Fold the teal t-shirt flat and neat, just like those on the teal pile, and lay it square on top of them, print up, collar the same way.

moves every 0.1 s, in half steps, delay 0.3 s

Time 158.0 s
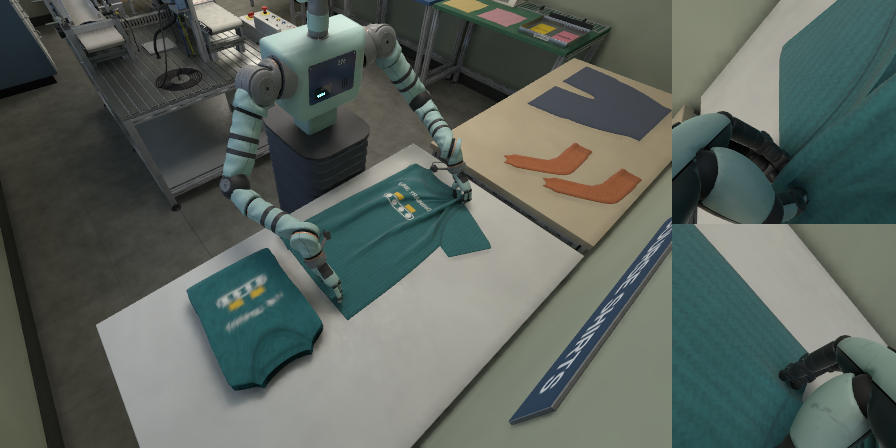C551 R500727365502600498563498422074t513495604i517581607m504582605e425678427 L619728460502600498437503578008t514468602i518447604m503446604e588680552

Rt501519496i500490498m500491499 Lt499523502i500481501m500481501
Rt500507498i500492497m500490499 Lt500525501i500480500m500484500
Rt499498500i500496497 Lt500524499i500483499m500485499
Rt499500501i500493498m500489500 Lt501520498i500492499m500493499
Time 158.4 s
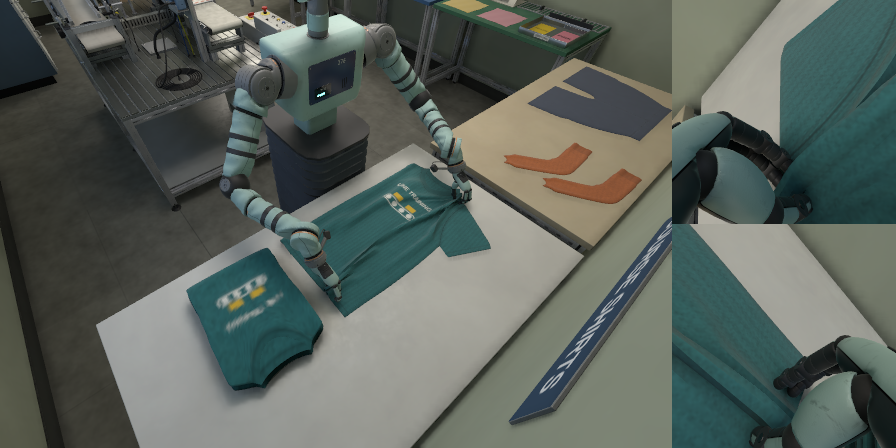C551 R500727365502600498563497422033t514525604i517569608m504572605e425678427 L619727460502600498437503578020t513474604i518441606m503441606e588679551

Rt500499501i500496499m500493500 Lt501515498i500498500
Rt500498501i500498500
Rt500495501i500501500m500500501 Lt500496501i500504501m500502500
Rt499487502i500507501m500508502 Lt500479501i500511500m500506500
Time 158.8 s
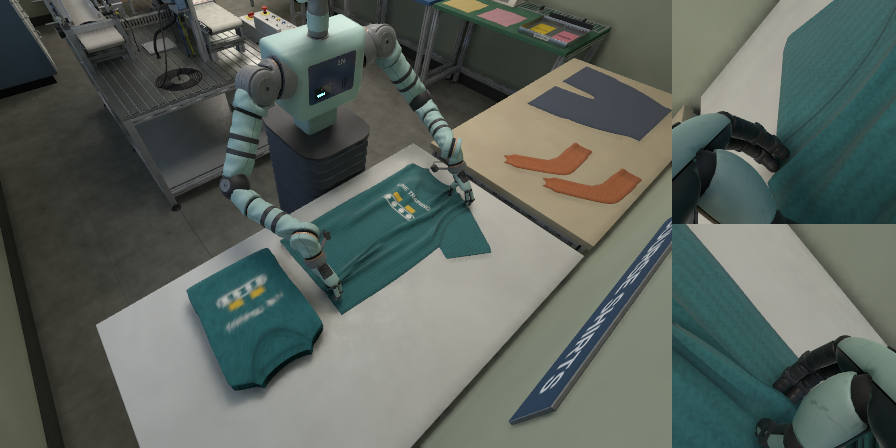C551 R500728365502600498563497422022t513527603i517563605m504561604e425678427 L619727460501600498437502578063t513500604i518423605m503424605e588679551

Rt499478501i500513500m500516501 Lt501466499i500519499m500510499
Rt499477501i500514500m500517500 Lt502462495i499521497m501511498
Rt500479499i500511499m500515499 Li500516497m501511498
Rt500484499i500505500m500510499 Lt501488497i500510498m500511499
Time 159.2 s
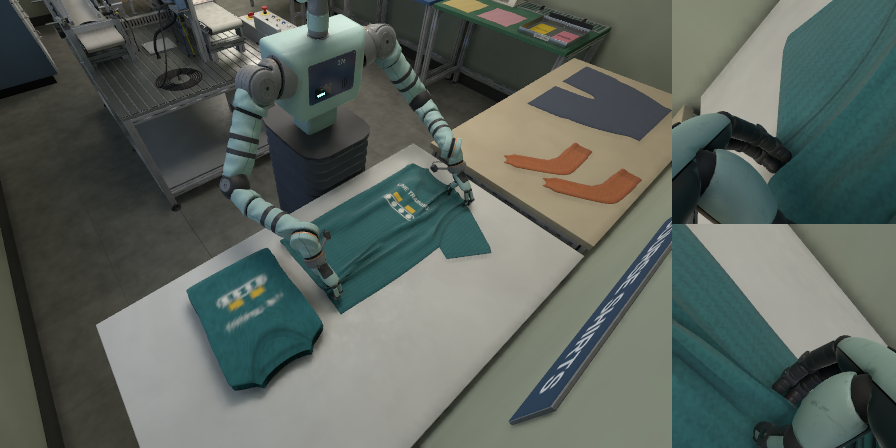C551 R500727365502600498563497422029t513522604i518565606m504562605e425678427 L619727460501600498437502578055t513496604i518429606m503428605e588679551

Rt501488498i500501500m499507499 Lt499501501i500503500
Rt501492499 Lt499506502i500501501m500505501
Lt499506502i500500501
Rt500508502i500496501m500498501 Lt499505502i500499501
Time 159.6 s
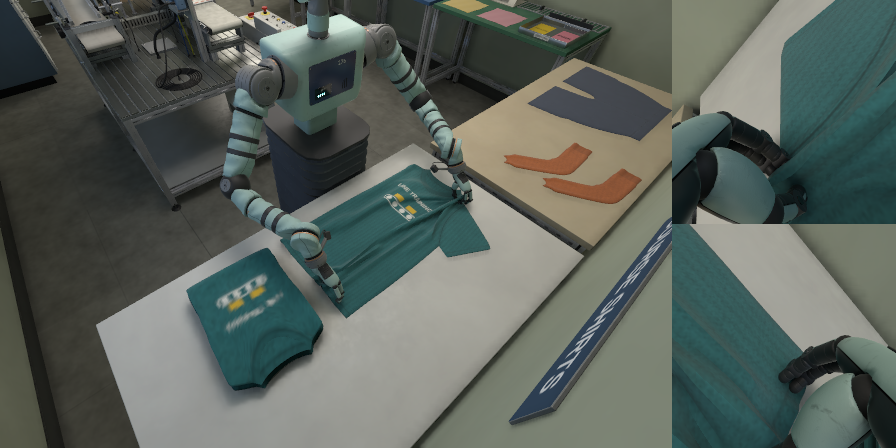C551 R500727365501600498563498422066t512500604i518578605m504579605e425678427 L619728460501600498437502578010t514466601i518447603m504441603e588680551

Rt500522502i500489501m500493501 Lt499508502i500495501m500497501
Rt501534498i500482499m501488500 Lt499515502i500488501m500490501
Rt502537495i500480498m501488499 Lt499520502i500483501m500485501
Rt502529493i500483497m500488499 Lt500519501i500485501
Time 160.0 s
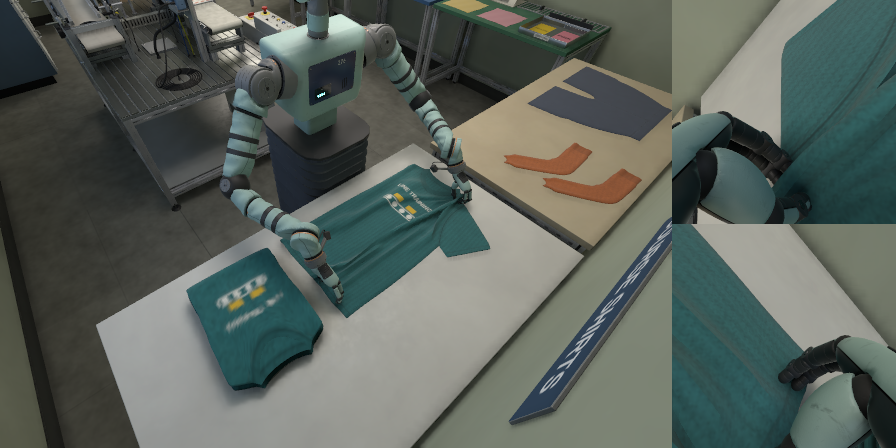C551 R500728365501600498563498422069t513497604i518576606m503581605e425678427 L619728460502600498437503578014t513472603i517447604m504444604e588680552

Ri500487497m500486499 Lt500517500i500490500
Rt500502500i500493499 Lt501513499i500497500
Rt499496502i500497500m500493500 Lt501510499
Rt499494503i500500501m500498501 Lt500501500i500502500m500502500
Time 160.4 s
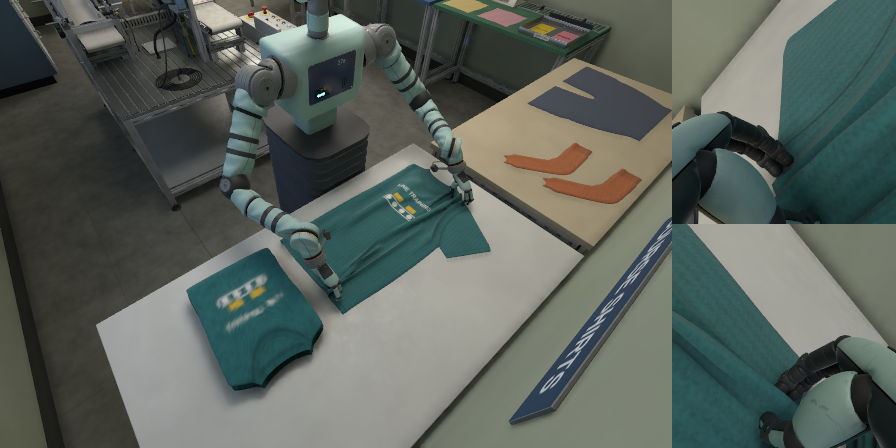C551 R500728365501600498563498422014t514534600i518555604m504566604e425678427 L619727460501600498437502578045t512488605i517430606m504430605e588679551

Rt499491503i500504501m500503501 Lt500493501
Rt499483503i500513501m500509501 Lt501481499i500509499m500505499
Rt499478502i500518501m500513501 Lt502470496i500516498m500508498
Rt499479501i500517501m500512501 Lt502467493i500519497m500510498
